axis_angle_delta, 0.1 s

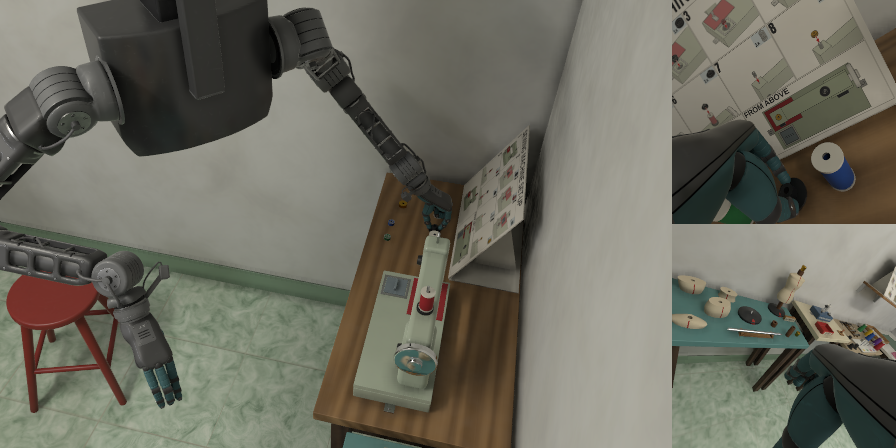R 373 -258 269, 0 0 -100, 100 -1 0, 96, tips 15 -12 123, 21 106 124, 4 106 125, -13 107 122. L 120 638 30, 1 0 -100, -58 -82 0, 9, tips 14 -29 125, 16 -61 126, 6 -44 65, -10 -42 57. Base. Camera 1165 -375 1355, -62 39 -68, 52 85 2

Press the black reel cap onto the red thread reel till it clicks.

right position: 0.0 0.0 0.0
left position: 1.2 -0.5 4.6; rotation: -0.03 0.03 -1.00 0.5; gripper: 0.0; thumb: 0.2 -1.0 -0.2; index: 0.1 0.8 -0.2; middle: 0.0 0.0 -0.2; ring: 0.0 0.0 -0.1
base: 0.0 0.0 0.0
